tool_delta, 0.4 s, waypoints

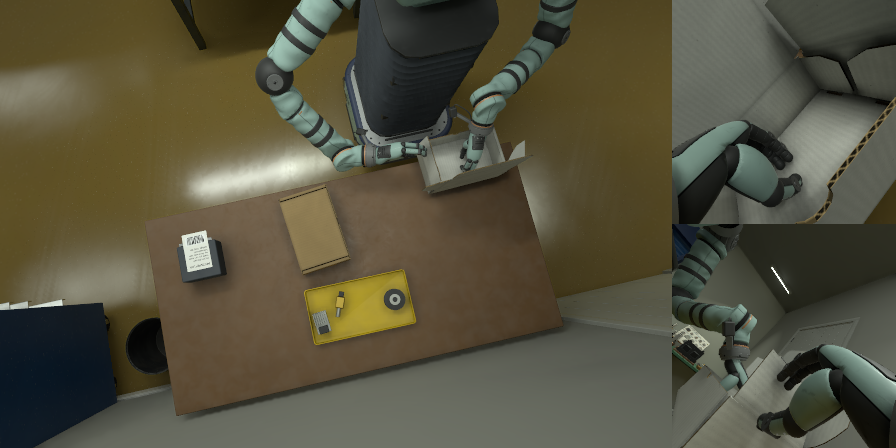R 226 1158 360, 88 47 0, 47 -88 -6, 40, tips 12 13 105, 18 66 105, 3 65 105. L 379 1243 366, -9 99 -6, -9 5 99, 17, tips 14 -29 102, 17 -59 105, 4 -59 104. Base. Camera 1975, 0 99 14, 100 0 0

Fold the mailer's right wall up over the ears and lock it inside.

R495507528529505486501t500500500i499500500m500500500 L499503510499500500509t499509502i501500501m500500502 B500500500
